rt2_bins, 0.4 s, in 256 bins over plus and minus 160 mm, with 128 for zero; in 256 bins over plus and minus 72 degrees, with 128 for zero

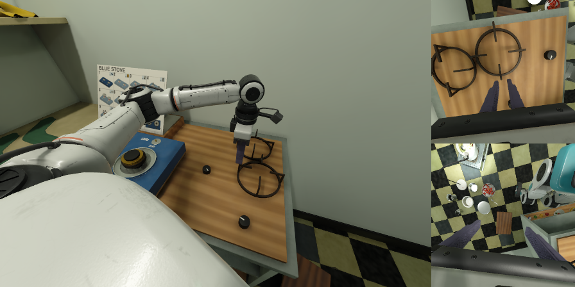R 220 -381 211, 0 0 -100, 0 100 0, 128. L 481 226 119, -1 -1 -100, -92 -40 1, 24. Base. Head 40 41. Camera 135 54 519, 57 48 -66, 64 -76 0

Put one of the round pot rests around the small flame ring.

0 128 128 128 128 128 128 0 135 120 117 129 128 126 208 128 128 128 128 128
